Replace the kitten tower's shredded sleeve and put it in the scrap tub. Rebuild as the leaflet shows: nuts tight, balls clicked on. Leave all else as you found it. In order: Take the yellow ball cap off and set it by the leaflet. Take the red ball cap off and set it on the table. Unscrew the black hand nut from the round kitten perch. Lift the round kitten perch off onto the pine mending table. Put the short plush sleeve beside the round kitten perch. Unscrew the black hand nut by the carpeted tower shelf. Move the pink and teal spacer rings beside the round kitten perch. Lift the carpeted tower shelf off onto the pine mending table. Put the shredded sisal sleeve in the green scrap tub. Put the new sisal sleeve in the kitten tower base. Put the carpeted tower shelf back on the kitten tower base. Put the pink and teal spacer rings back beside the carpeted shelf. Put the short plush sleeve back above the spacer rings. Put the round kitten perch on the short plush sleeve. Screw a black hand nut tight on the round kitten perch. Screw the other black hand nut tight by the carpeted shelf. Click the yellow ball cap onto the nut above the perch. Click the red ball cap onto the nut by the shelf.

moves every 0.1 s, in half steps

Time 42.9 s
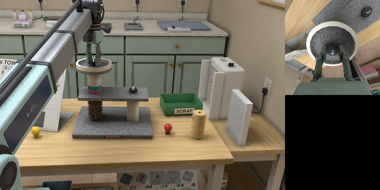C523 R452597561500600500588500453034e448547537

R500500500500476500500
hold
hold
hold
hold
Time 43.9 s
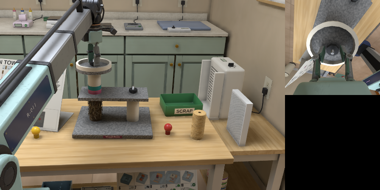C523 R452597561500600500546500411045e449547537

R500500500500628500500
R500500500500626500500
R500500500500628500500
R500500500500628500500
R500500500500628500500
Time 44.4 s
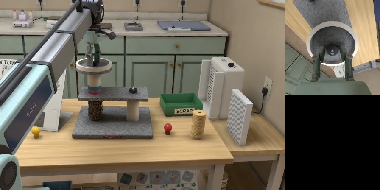C523 R452597561500600500452500412045e449547537

R500500500500626500500
R500500500500626500500
R500500500498626501500
R500500500498628501500
R500500500500628500500
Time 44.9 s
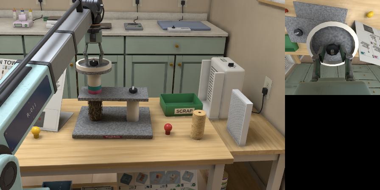C523 R452597561500600500400500491045e448547537

R500500500500628500500
R500500500500626500500
R500500500500626500500
R500500500500628500500
R500500500500628500500
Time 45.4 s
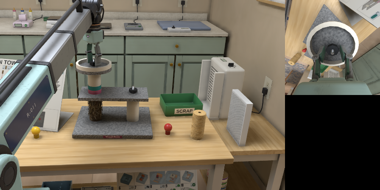C523 R452597561500600500437500578045e448547537

R500500500500628500500
R500500500500626500500
R500500500500626500500
R500500500500626500500
R500500500500628500500
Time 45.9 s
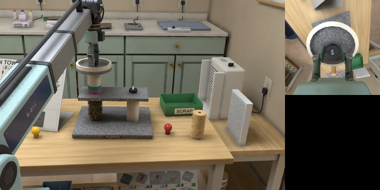C523 R452597561500600500530500596045e448547537

R500500500500628500500
R500500500500628500500
R500500500500620500500
R500500500500584500500
hold
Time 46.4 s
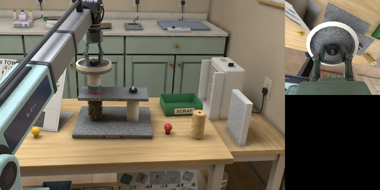C523 R452597561500600500591500541045e448547537

hold
R500500500500502500460
R500500500500500500460
R500500500500500500460
R500500500500500500465
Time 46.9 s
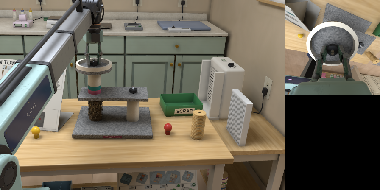C523 R452597561500600500592500539034e448547537

hold
hold
R500500500500452500500
R500500500500406500500
R500500500500374500500
R500500500500368500500
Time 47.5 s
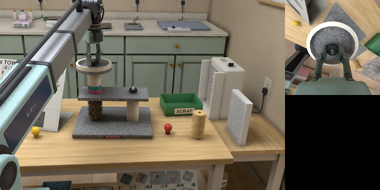C523 R452597561500600500566500575034e448546537

R500500500500366500500
R500500500500364500500
R500500500500364500500
R500500500500364500500
R500500500500364500500
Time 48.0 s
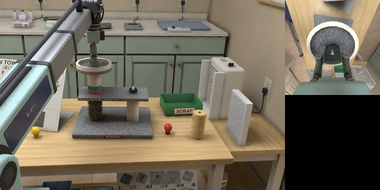C523 R452597561500600500469500595034e448546537

R500500500500364500500
R500500500500364500500
R500500500500364500500
R500500500500364500500
R500500500500364500500
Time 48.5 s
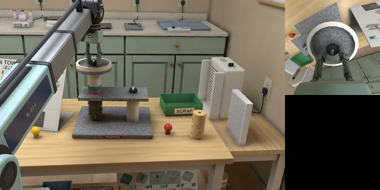C523 R452597561500600500402500521034e448546537

R500500500500364500500
R500500500500364500500
R500500500500366500500
R500500500500366500500
R500500500500364500500
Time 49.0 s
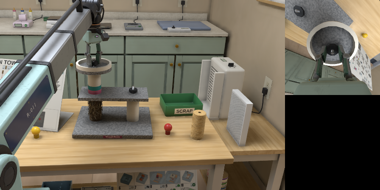C523 R452597561500600500433500426034e448546537

R500500500500364500500
R500500500500364500500
R500500500500364500500
R500500500500364500500
R500500500500364500500
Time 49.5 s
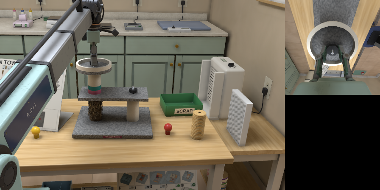C523 R452596561500600500530500405034e448546537

R500500500500364500500
R500500500500372500500
R500500500500404500500
R500500500500442500511
R500500500500474500500
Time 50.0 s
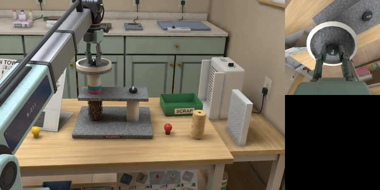C523 R452596561500600500591500459034e448546537

hold
hold
hold
hold
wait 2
R500500500500544500500
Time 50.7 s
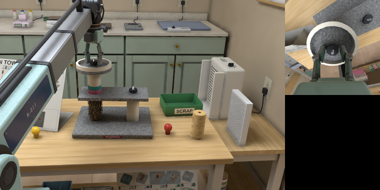C523 R452596561500600500593500463045e448546537

R500500500500588500500
R500500500500618500500
R500500500500624500500
R500500500500626500500
R500500500500628500500
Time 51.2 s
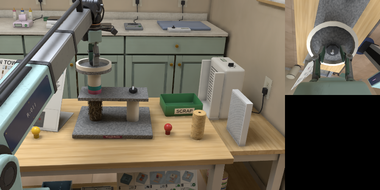C523 R452596561500600500538500407045e448546537

R500500500500628500500
R500500500500628500500
R500500500500626500500
R500500500500626500500
R500500500500628500500
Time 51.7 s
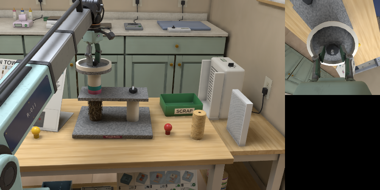C523 R452596561500600500444500417045e448546537

R500500500500628500500
R500500500500628500500
R500500500500626500500
R500500500500626500500
R500500500500626500500
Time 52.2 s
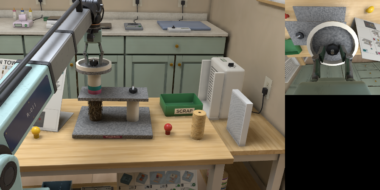C523 R452596561500600500400500501045e448546537

R500500500500628500500
R500500500500628500500
R500500500501628502500
R500500500501628502500
R500500500500628500500
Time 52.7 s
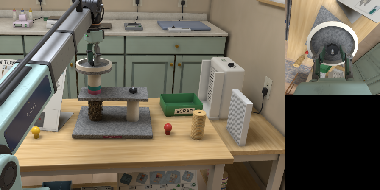C523 R452596561500600500445500584045e448546537

R500500500500626500500
R500500500500626500500
R500500500500626500500
R500500500500628500500
R500500500500628500500
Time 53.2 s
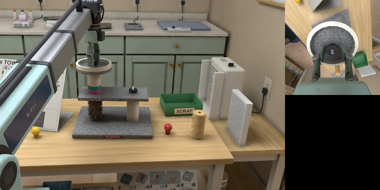C523 R452596561500600500539500592045e448546537

R500500500500628500500
R500500500500620500500
R500500500500584500500
hold
hold
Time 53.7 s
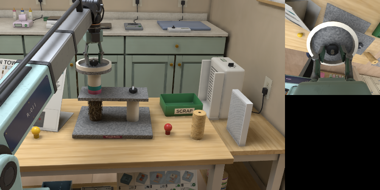C523 R452596561500600500592500540045e448546537

R500500500500502500460
R500500500500500500460
R500500500500500500460
R500500500500500500460
hold
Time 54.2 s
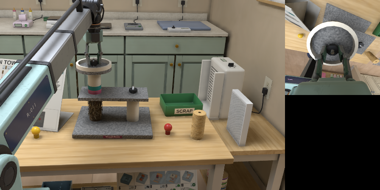C523 R452596561500600500592500539034e448546537

hold
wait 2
R500500500500454500500
R500500500500408500500
R500500500500374500500
R500500500500366500500
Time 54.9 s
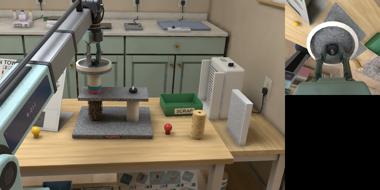C523 R452596561500600500567500574034e448546537

R500500500500366500500
R500500500500366500500
R500500500500366500500
R500500500500364500500
R500500500500364500500
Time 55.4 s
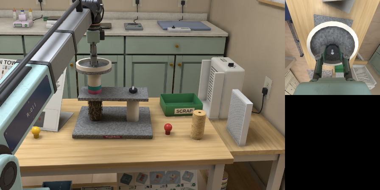C523 R452596561500600500470500595034e448546537

R500500500500366500500
R500500500500366500500
R500500500500366500500
R500500500500366500500
R500500500500366500500
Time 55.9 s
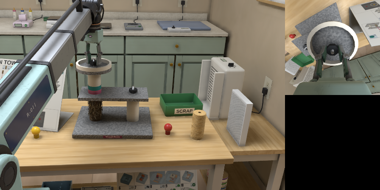C523 R452596561500600500403500523034e448546537

R500500500500366500500
R500500500500364500500
R500500500500364500500
R500500500500366500500
R500500500500366500500
